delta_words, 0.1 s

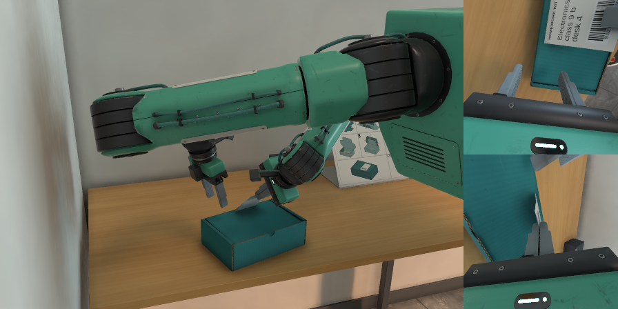R 74 500 1068, -40 67 63, -36 -75 56, 0. L -42 515 1083, 22 97 13, 53 -1 -85, 60. Base. Camera 649, 0 34 94, 100 0 0

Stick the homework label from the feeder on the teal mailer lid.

R right 7 down 17 near 11 tipaway 0 open 4 L right 10 down 1 away 3 tipnear 1 tipleft 1 close 40 B500500500
